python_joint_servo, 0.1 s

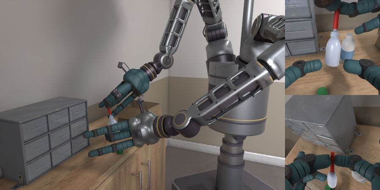R joints -47 68 -30 106 -146 33 -64, 848 102 184, 82 1 -57, -25 -89 -38, 4, tips 0 -18 207, 37 125 232, 0 15 210, -37 125 232. L joints 56 78 40 86 35 31 -50, 815 156 79, 52 -80 -30, -84 -54 0, 47, tips 0 39 208, 37 -163 208, 0 -36 211, -37 -163 207. Torso joints 194. Camera 1031 1057 442, -35 -91 -21, -94 35 0
right.servo_j([-0.828, 1.195, -0.521, 1.859, -2.551, 0.582, -1.123])
right.gripper.move(0.004)
right.move_thumb(0.000, -0.018, 0.207)
right.move_index(0.037, 0.125, 0.232)
right.move_middle(0.000, 0.015, 0.210)
right.move_ring(-0.037, 0.125, 0.232)
left.servo_j([0.974, 1.358, 0.692, 1.501, 0.615, 0.536, -0.877])
left.gripper.move(0.047)
left.move_thumb(0.000, 0.039, 0.208)
left.move_index(0.037, -0.163, 0.208)
left.move_middle(0.000, -0.036, 0.211)
left.move_ring(-0.037, -0.163, 0.207)
torso.move(0.194)

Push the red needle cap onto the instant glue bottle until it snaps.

right.servo_j([-0.853, 1.147, -0.540, 1.876, -2.533, 0.546, -1.151])
right.gripper.move(0.000)
right.move_thumb(0.000, -0.014, 0.205)
right.move_middle(0.000, 0.006, 0.205)
right.move_ring(-0.037, 0.124, 0.232)
left.servo_j([1.016, 1.327, 0.693, 1.541, 0.612, 0.547, -0.884])
left.move_index(0.037, -0.164, 0.207)
left.move_middle(0.000, -0.035, 0.210)
left.move_ring(-0.037, -0.164, 0.206)
